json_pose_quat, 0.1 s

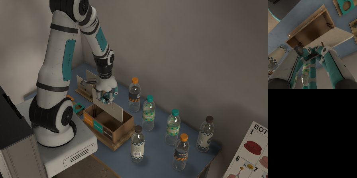R 403 191 206, 1 -1 -100, 98 17 0, 9, tips 0 -12 147, 12 -4 147, 7 10 147, -7 10 147, -12 -4 147. Base. Camera -215 -757 1294, 47 57 -67, 78 -62 2
{"arm": {"position": [0.403, 0.191, 0.206], "rotation": [0.006, 0.643, 0.766, -0.002], "gripper": 0.009, "thumb": [0.000, -0.012, 0.147], "index": [0.012, -0.004, 0.147], "middle": [0.007, 0.010, 0.147], "ring": [-0.007, 0.010, 0.147], "little": [-0.012, -0.004, 0.147]}, "base": [0.000, 0.000, 0.000]}

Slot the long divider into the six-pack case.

{"arm": {"position": [0.404, 0.192, 0.193], "rotation": [0.010, 0.642, 0.766, -0.002], "gripper": 0.000, "index": [0.006, 0.003, 0.143], "middle": [0.004, 0.002, 0.143], "ring": [-0.004, 0.002, 0.142], "little": [-0.006, 0.003, 0.142]}}
